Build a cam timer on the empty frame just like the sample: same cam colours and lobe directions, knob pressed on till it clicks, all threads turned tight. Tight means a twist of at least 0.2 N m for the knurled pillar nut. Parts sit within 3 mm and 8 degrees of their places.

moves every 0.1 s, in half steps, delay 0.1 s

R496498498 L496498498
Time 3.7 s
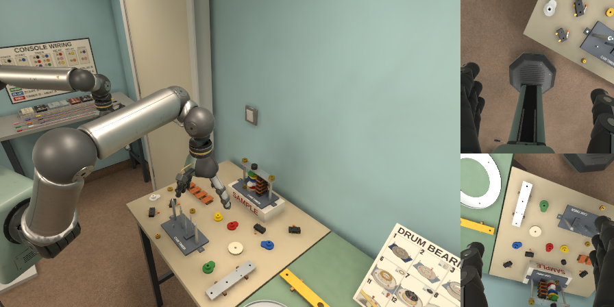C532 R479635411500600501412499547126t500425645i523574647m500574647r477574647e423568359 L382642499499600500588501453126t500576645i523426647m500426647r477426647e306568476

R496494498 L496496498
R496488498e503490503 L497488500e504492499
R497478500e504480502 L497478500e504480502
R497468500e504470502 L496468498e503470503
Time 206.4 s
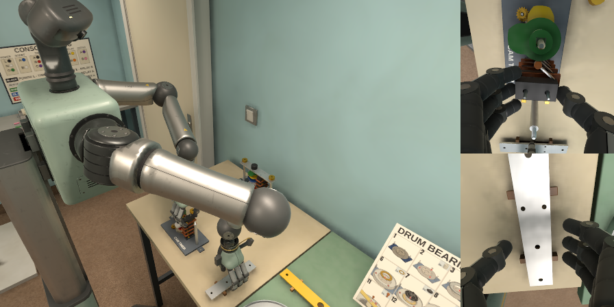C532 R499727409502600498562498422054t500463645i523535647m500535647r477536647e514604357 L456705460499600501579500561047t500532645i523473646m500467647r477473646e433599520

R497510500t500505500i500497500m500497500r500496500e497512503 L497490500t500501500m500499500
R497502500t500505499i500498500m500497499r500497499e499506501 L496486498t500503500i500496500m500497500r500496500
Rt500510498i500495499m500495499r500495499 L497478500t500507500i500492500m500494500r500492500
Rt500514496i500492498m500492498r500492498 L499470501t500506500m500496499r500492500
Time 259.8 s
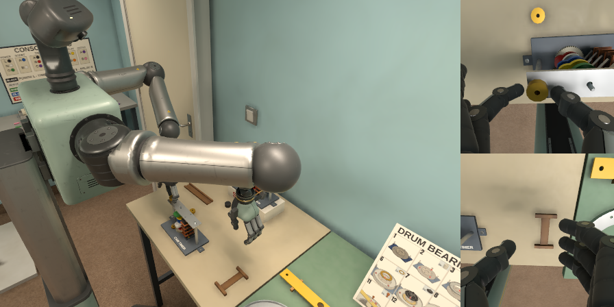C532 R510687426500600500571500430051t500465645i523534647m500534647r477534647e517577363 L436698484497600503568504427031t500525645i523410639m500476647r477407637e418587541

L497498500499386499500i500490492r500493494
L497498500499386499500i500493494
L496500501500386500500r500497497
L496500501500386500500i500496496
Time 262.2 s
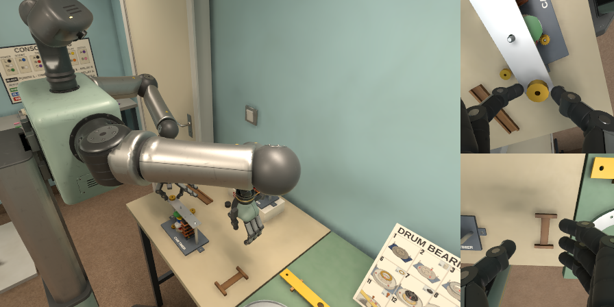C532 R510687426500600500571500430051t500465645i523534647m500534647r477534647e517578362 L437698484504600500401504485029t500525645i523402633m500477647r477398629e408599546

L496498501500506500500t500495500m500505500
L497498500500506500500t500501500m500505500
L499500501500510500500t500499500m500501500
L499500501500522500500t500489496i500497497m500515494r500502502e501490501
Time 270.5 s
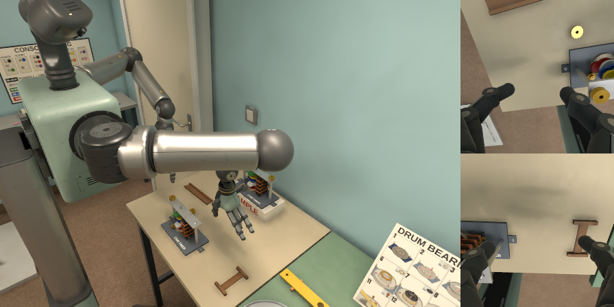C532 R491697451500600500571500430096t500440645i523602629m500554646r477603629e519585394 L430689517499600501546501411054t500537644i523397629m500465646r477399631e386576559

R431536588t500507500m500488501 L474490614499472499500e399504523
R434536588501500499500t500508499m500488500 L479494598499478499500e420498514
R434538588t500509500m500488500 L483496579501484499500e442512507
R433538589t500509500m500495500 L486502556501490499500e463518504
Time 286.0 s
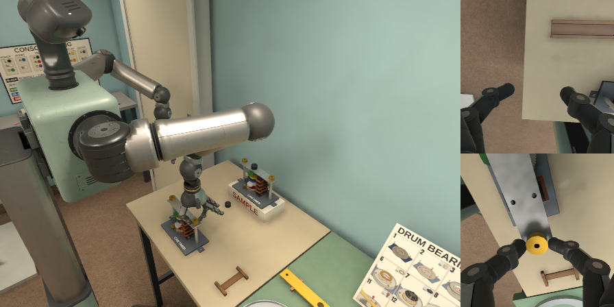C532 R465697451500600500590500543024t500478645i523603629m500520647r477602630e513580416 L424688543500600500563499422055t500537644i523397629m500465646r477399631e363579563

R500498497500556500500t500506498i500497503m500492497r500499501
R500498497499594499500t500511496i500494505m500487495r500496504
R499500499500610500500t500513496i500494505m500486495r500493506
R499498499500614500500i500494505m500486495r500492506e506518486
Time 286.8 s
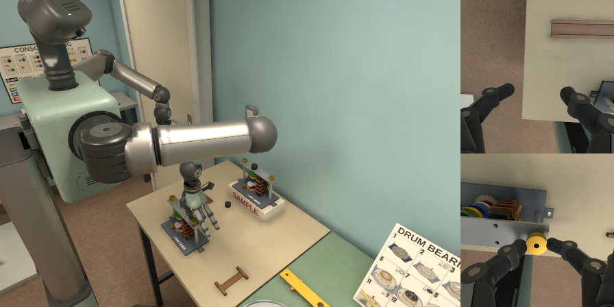C532 R465697451500600500559500419021t500479645i523593638m500518646r477591638e515588411 L424688543500600500563499422055t500537644i523397629m500465646r477399631e363579563

R500498497501614499500r500493504
R500498497500614500500i500498501r500493504
R500500497500614500500
R500498497499614499500i500498501r500496502e499514499
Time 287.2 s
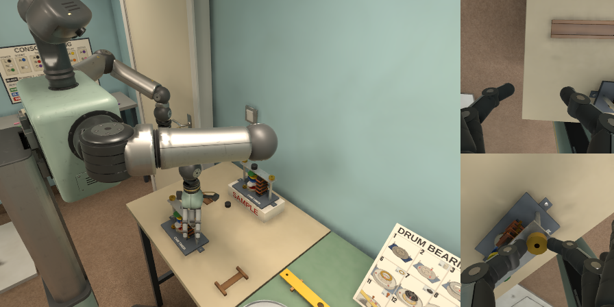C532 R464697451500600500476500403021t500479645i523588641m500518646r477583643e515593409 L424688543500600500563499422055t500537644i523397629m500465646r477399631e363579563

R500498497499614499500i500497502
R500498497500612500500
R500498497500614500500i500497502m500485494r500498501
R499500496500614500500i500499500e500494503
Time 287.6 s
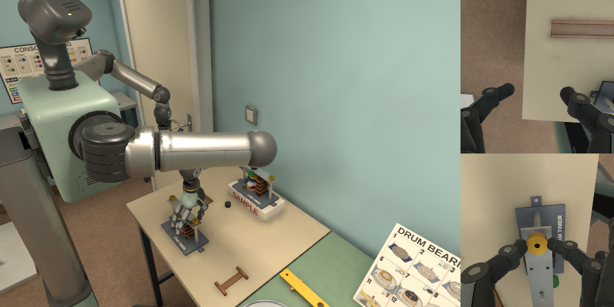C532 R464697451500600499410500456021t500480645i523585642m500519646r477580644e515597407 L424688543500600500563499422055t500537644i523397629m500465646r477399631e363579563

R500500497500614500500e501486504
R500498497500612500500
R497498497500614500500i500497501e499508496
R499498499500616500500e498490507
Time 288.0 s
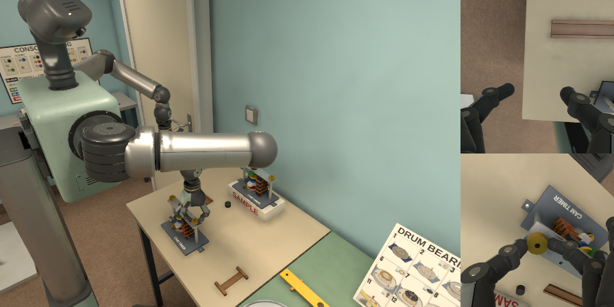C532 R465698451500600499408500540021t500480645i523584642m500519646r477578645e515596407 L424688543500600500562499422055t500537644i523397629m500465646r477399631e363579563

R499498499500614500500i500495502
R499498499500614500500i500496502e500510492
R499498499500614500500
R499498499500614500500e501490501
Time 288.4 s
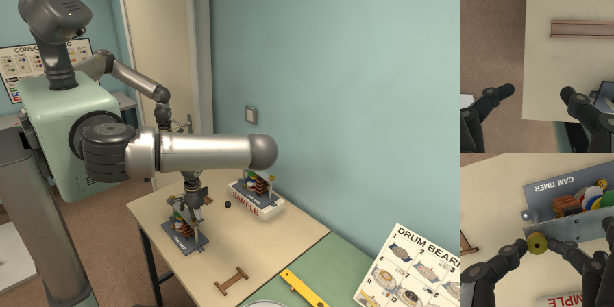C532 R465698451499600499472500596021t500480645i523579644m500519646r477578645e515597406 L424688543500600500562500422055t500537644i523397629m500465646r477399631e363579563

R499498499500614500500
R499498499500606500500
R499498499500566500500e500508494
hold
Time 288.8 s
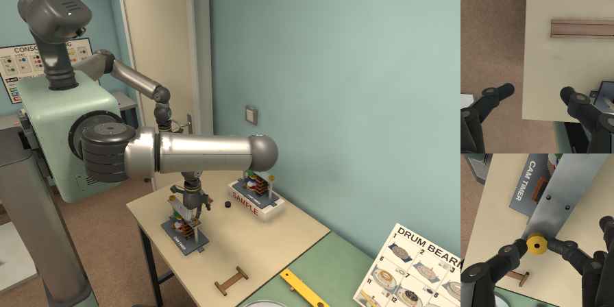C532 R465698451499600500549501587021t500480645i523578645m500519646r477578645e515597405 L424688543500600500563500422055t500537644i523397629m500465646r477399631e363579563

hold
hold
R500498500500498500500t500505498m500492498
R500498500500496500500t500501500m500499500
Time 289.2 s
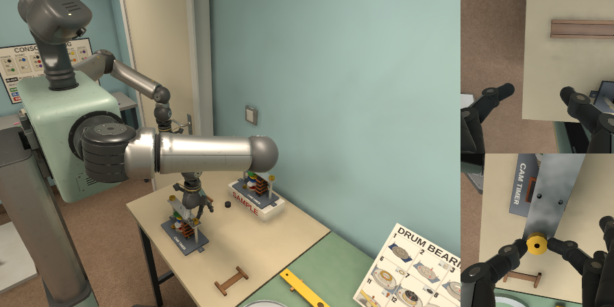C532 R465698451499600500552501585021t500480645i523578645m500519646r477578645e515597406 L424688543500600500562500422055t500537644i523397629m500465646r477399631e363579563

R499498499500492500500t500499500m500501500
R499498499500482500500m500501500
R499500499500446500500t500500499m500501500
R500500497500406500500t500499500m500501500e498484513
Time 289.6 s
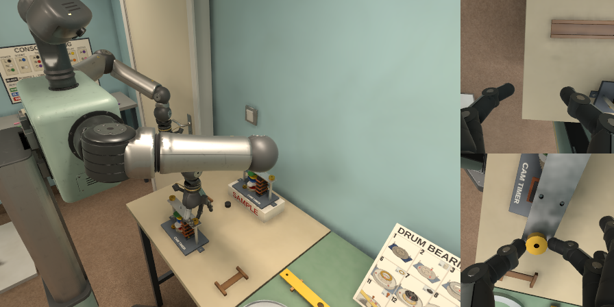C532 R465697451499600500541501591025t500477645i523578645m500520646r477578645e515596406 L424688543500600500563500422055t500537644i523397629m500465646r477399631e363579563

R500498497500388500500t500497500m500504500
R497498497501386501500t500497500
R497500497501384501500m500502500e498480513
R499500496501384499500i500509495m500501500r500509495
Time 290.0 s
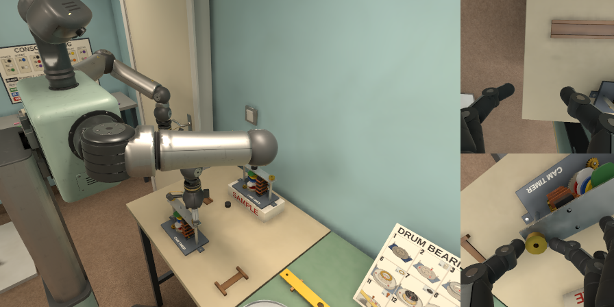C532 R464698451499600499460500592030t500475645i523578645m500523646r477578645e515592409 L424688543500600500563499422055t500537644i523397629m500465646r477399631e363579563

R499498496501382499500i500514492m500501500r500514492
R499498496500384500500i500514492r500518489e498480513
R500498497500386500500i500513491r500513491
R499498499500384500500i500511492r500510492e496476517
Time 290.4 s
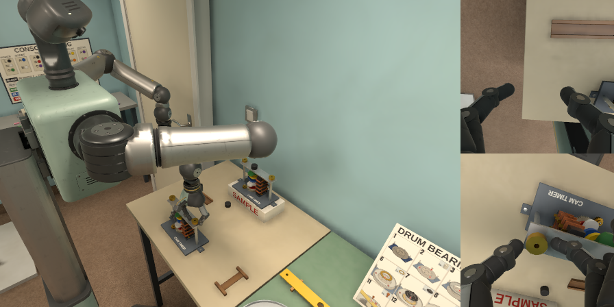C532 R464698451500600499404501527032t500474645i523591638m500524646r477594637e514588412 L424688543500600500562500422055t500537644i523397629m500465646r477399631e363579563

R499500496500384500500i500509493r500507494
R499498496500386500500e495476513
R499498496500384500500i500503497
R500498497500384500500
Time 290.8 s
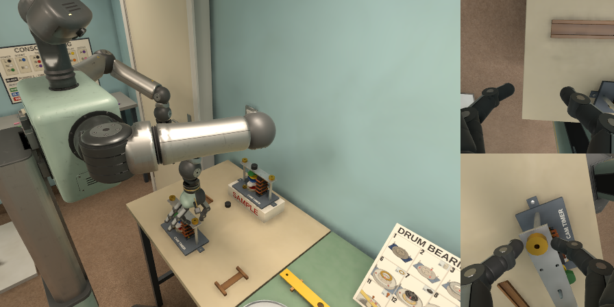C532 R464697451501600500418501443032t500474645i523601630m500524646r477602630e513583416 L424688543500600500563499422055t500537644i523397629m500465646r477399631e363578563

R500500497501384501500i500501499
R500500497500384500500e502494496
R500498497500386500500
R500498497500386500500e503502494
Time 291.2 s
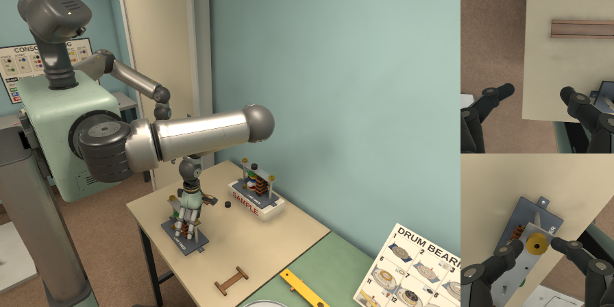C532 R465698451501600500492500400032t500474645i523603629m500524646r477602630e513581417 L424688543500600500563499422055t500537644i523397629m500465646r477399631e363578563

R500498497500384500500e505506490
R500500497500384500500
R500500497501384501500e503498494
R500498497501384501500e503504492 Le506500500
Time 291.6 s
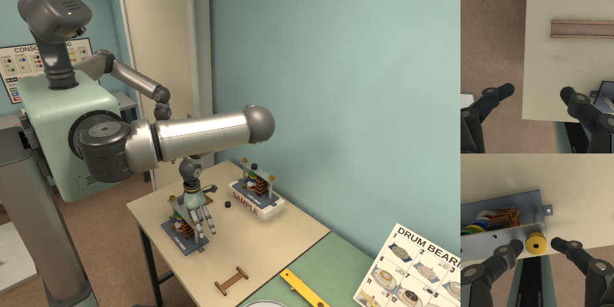C532 R465697451501600501571500430032t500474645i523603629m500524646r477602630e513581416 L424688543500600500563499422055t500537644i523397629m500465646r477399631e363578563

R500498497500384500500
R500498497500384500500
R499500499501384501500
R497500500501392501500e494476514
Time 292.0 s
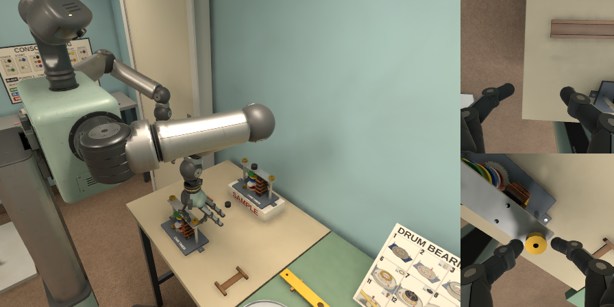C532 R465698451500600500600500510032t500474645i523603629m500524646r477602630e513579417 L424688543500600500562499422055t500537644i523397629m500465646r477399631e363578563

R500498497500432500500
hold
hold
hold
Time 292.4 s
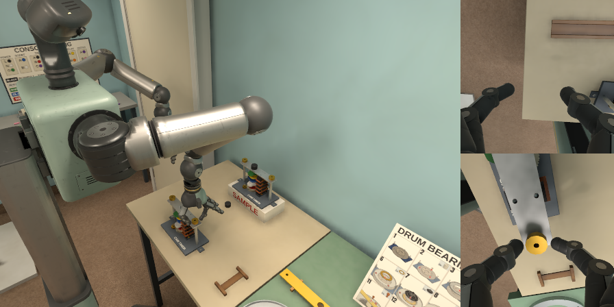C532 R465698451499600500587500549032t500474645i523602629m500524646r477602630e512576419 L424689543500600500563500422055t500537644i523397629m500465646r477399631e364578563

Rt500502500m500499500
R499500499501504499500t500506500m500496500
R499500499501506499500
R499500499500506500500t500506500m500496500
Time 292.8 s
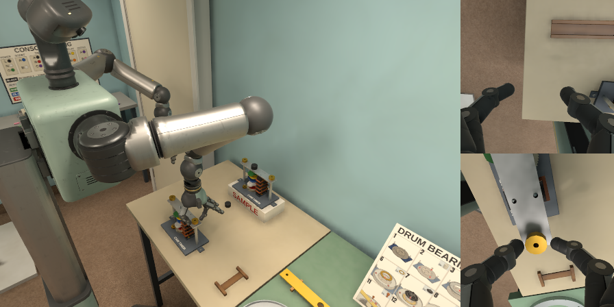C532 R465698451500600501588500547028t500477645i523602629m500522646r477602630e512577419 L424688543500600500562500422055t500537644i523397629m500465646r477399631e364578563

R499500499500510500500t500500499m500496500
R500500497500522500500m500496500
R500498497500558500500t500504499m500498499
R500498497500594500500t500509498i500497503m500492497r500497502
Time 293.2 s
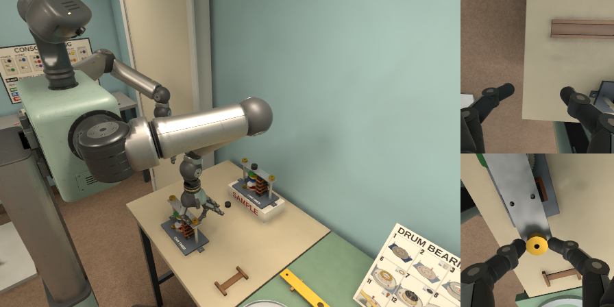C532 R465698451500600500594500533025t500477645i523602629m500519647r477602630e512578418 L424688543500600500563499422055t500537644i523397629m500465646r477399631e364578563

R499500496500608500500t500513496i500494505m500487495r500494505
R499500496500614500500t500513496i500494505m500485495r500494505
R500500497499616499500t500512496i500494505r500494505e503520492
R500500497499614499500i500494505m500485495r500494505
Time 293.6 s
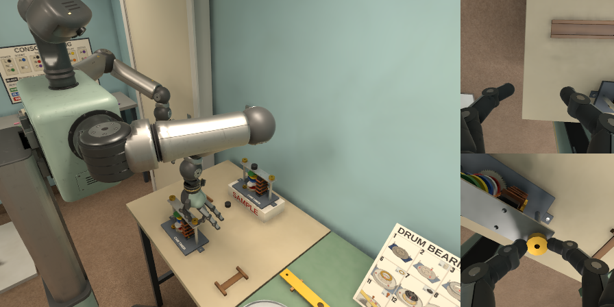C532 R465698451500600501593500463021t500480645i523598633m500518646r477597633e514583415 L424688543500600500563499422055t500537644i523397629m500465646r477399631e364578563

R499500496500614497500i500493505r500493505
R499500496501614499500i500493505r500493504
R499500496500616500500i500493504r500494504e503518489
R499500496500616500500i500493504r500493504
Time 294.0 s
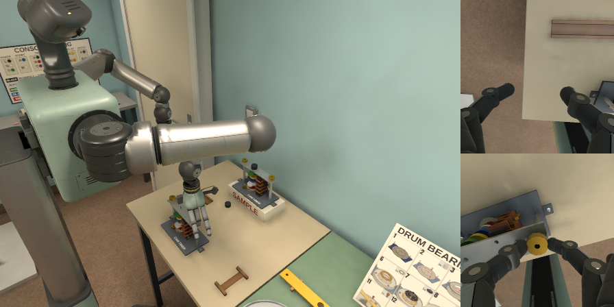C532 R465698451501600500521500402021t500480645i523590639m500518646r477588640e515588412 L424688543500600500563499422055t500537644i523397629m500465646r477399631e364578563

R497500497500614500500r500493504
R499500499500614500500i500494503r500496502
R499500499500616500500r500497501e500518492
R499498499500614500500i500496502r500497501
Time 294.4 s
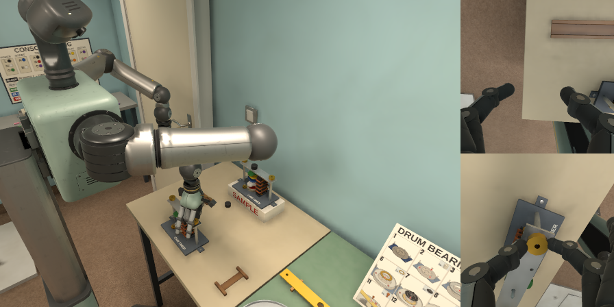C532 R465698451500600500439500421021t500480645i523583643m500518646r477582643e515592409 L424688543500600500562499422055t500537644i523397629m500465646r477399631e363578563

R499500499500616500500i500496502m500485494r500497501
R499500499500616500500r500497501e499518490
R499500499500614500500
R499500499500614500500e499508496
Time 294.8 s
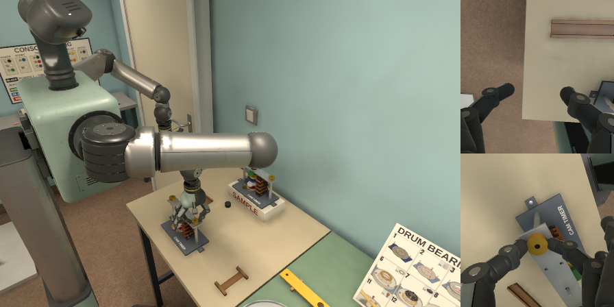C532 R465698451500600499400500496021t500480645i523579645m500518646r477579645e515596407 L424688543500600500563499422055t500537644i523397629m500465646r477399631e364578563

R499498499500616500500e498494504
R499500499500616500500
R500500500500616500500e500506494
R500498500500616500500e499498501
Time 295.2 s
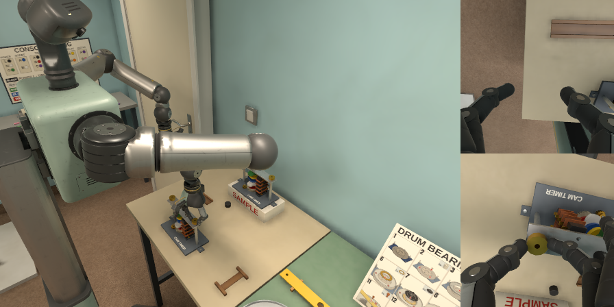C532 R465698451499600500425500566021t500480645i523578645m500518646r477578645e515597406 L424688543500600500562500422055t500537644i523397629m500465646r477399631e364578563

R500498500500614500500e498494504
R500500500500614500500
R500500500500614500500e500512492
R501500499500606500500
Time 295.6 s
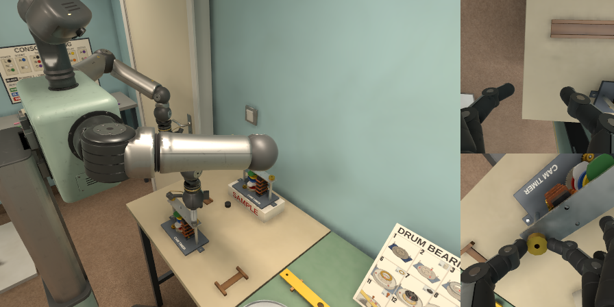C532 R465698451499600500513500599021t500480645i523578645m500518646r477578645e515598406 L424688543500600500563499422055t500537644i523397629m500465646r477399631e364578563

R501500499500566500500
hold
R500498500501504499500
hold
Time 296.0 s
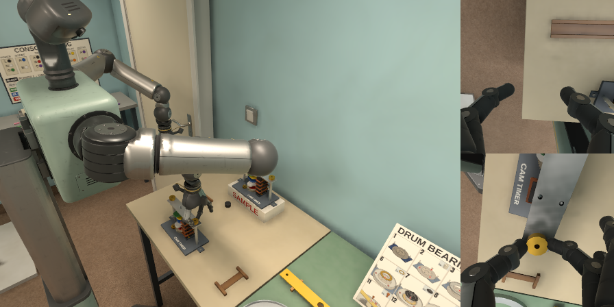C532 R465698451499600500551500586021t500480645i523578645m500518646r477578645e515599405 L424688543500600500563499422055t500537644i523397629m500465646r477399631e363578563

hold
R501500499500496500500t500508497m500489496
R501500499500494500500t500503499m500496499
R501498499500492500500t500499500m500501500
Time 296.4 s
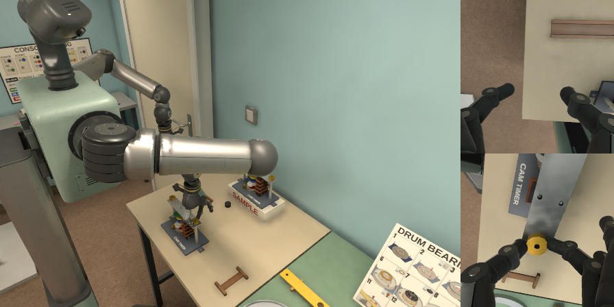C532 R465698451499600500550500587021t500479645i523578645m500518646r477578645e515599405 L424688543500600500563500422055t500537644i523397629m500465646r477399631e364578563

R501498499500482500500
R499500499500444500500m500501500e500490508
R499500499501406499500t500500499m500501500
R499498499501388499500t500498500m500503500e501478513
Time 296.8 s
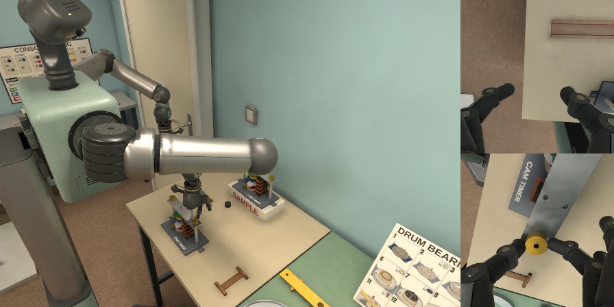C532 R465698451499600500522500598025t500477645i523578645m500520646r477578645e515597406 L424688543500600500562500422055t500537644i523397629m500465646r477399631e364578563

R497498497500384500500t500497500m500503500
R497500497500384500500t500497500
R499500496500384500500e498482513
R499498496500384500500i500512494m500501500r500511494
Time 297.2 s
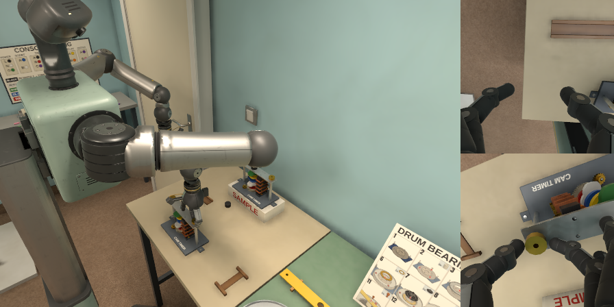C532 R465698451500600500439500579030t500475645i523578645m500522646r477578645e515593409 L424688543500600500563500422055t500537644i523397629m500465646r477399631e364578563

R500498497500386500500i500517490m500501500r500514492e498476515
R499500496500386500500i500517489m500501500r500518490
R499498496500384500500i500513490m500501500r500514491
R497498497500386500500i500509493r500510493e497480514
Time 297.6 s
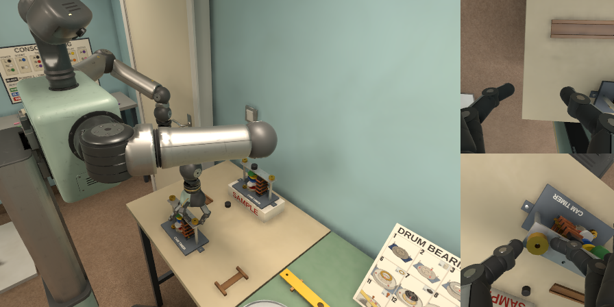C532 R464698451500600499400500504032t500474645i523594636m500523646r477595636e515589412 L424688543500600500562499422055t500537644i523397629m500465646r477399631e363578563

R500498497500386500500i500506495r500505495
R500498497500384500500e497476514
R500500497500384500500i500501499r500504496
R500500497500386500500i500502498r500504496e495476515
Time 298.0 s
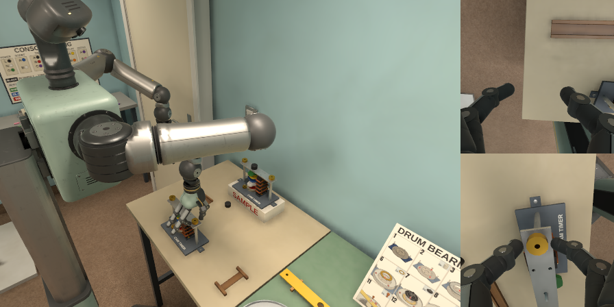C532 R465698451501600499433500426033t500474645i523601631m500524646r477598633e513584415 L424688543500600500563500422055t500537644i523397629m500465646r477399631e364578563

R500498497501386501500r500504496
R499498496500384500500e503500497
R499498496500384500500i500503497
R500500497500386500500
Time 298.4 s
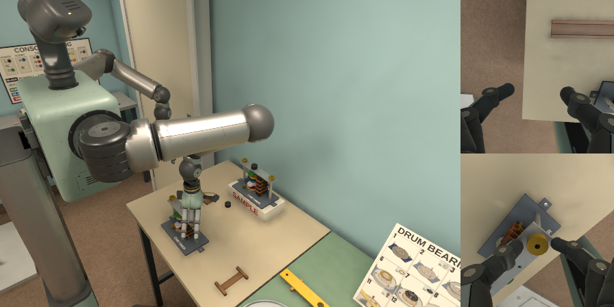C532 R465698451501600500514500401033t500474645i523601631m500524646r477598633e513582416 L424689543500600500562499422055t500537644i523397629m500465646r477399631e363578563

R501498499501386501500r500504496e503502494 Le506500500
R500500497500386500500
R500500497500384500500e500496500
R499498499500384500500e503502492
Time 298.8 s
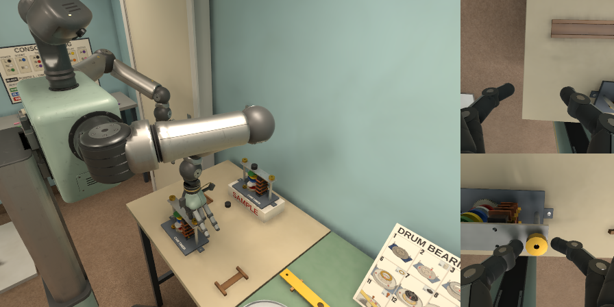C532 R465698451501600500585500447033t500474645i523601631m500524646r477598633e513581417 L424688543500600500562500422055t500537644i523397629m500465646r477399631e364578563

R499498499501386501500r500506494 Le503508500
R500500497501384501500
R500498497500392500500r500504496
R499498499500434500500r500504496
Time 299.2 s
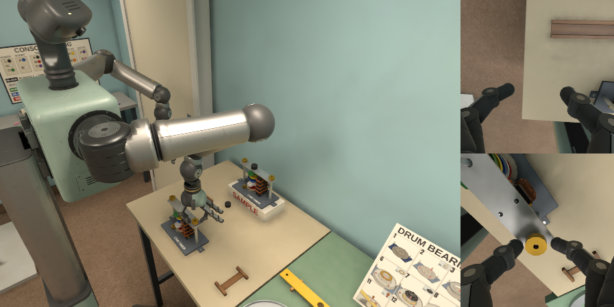C532 R465698451500600501595500531033t500474645i523601631m500524646r477599632e513579417 L424688543500600500563500422055t500537644i523397629m500465646r477399631e363579563

hold
R499500496500498500500r500504496
hold
hold
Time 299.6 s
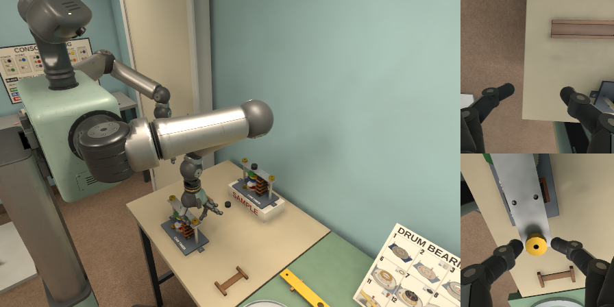C532 R465698451500600500587500549033t500474645i523601631m500524646r477598633e512579418 L424688543500600500563499422055t500537644i523397629m500465646r477399631e363579563

R499498499
Rt500504500i500502498m500497500
R499498499500504500500t500505500m500496500
R500498497500506500500t500505500
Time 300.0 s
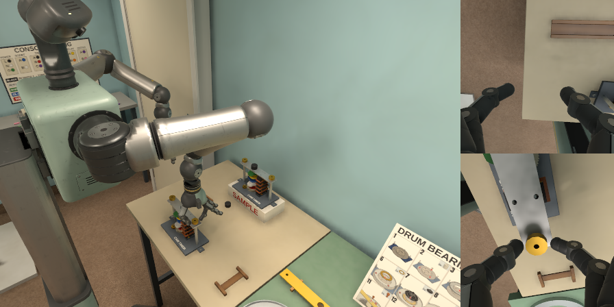C532 R465698451500600500588500547028t500476645i523600631m500522646r477598633e512578418 L424688543500600500563499422055t500537644i523397629m500465646r477399631e363579563

R500498497500506500500t500505500m500496500
R500498497500508500500t500501500m500496500
R500498497501512499500t500500499m500496501
R500500497501536499500t500503499m500498499
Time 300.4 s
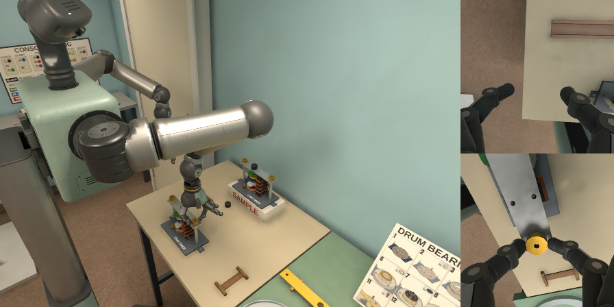C532 R465698451500600500591500542024t500477645i523600632m500519647r477598633e513579417 L424688543500600500563499422055t500537644i523397629m500465646r477399631e363579563

R500500497500578500500t500508498i500501499m500493497r500503498
R500500497500604500500t500512496i500497502m500487494r500499501
R499500496500614500500t500512496i500494505m500485494r500496503
R499498496500616500500t500512496i500494505r500493506e505518487
